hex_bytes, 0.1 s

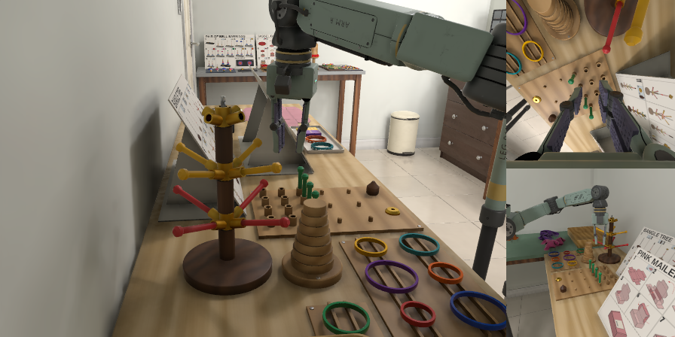R 69 218 762, -1 100 9, -95 -3 31, 28. Base. Camera 399, 0 34 94, 100 0 0

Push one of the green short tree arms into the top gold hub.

76C78D8E680378679CC42800800800
